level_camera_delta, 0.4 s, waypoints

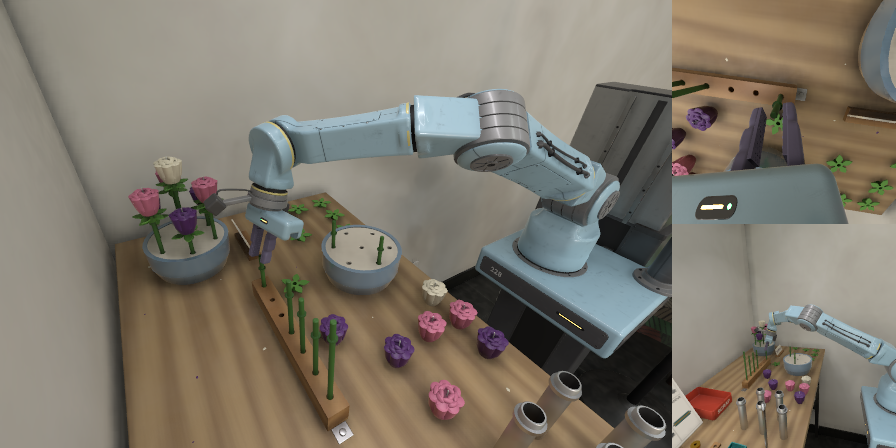R -133 366 471, -23 93 -27, -77 0 64, 21. Base. Camera 482, 2 54 84, 100 -3 0

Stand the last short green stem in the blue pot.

R504512498500500501485 B500500500
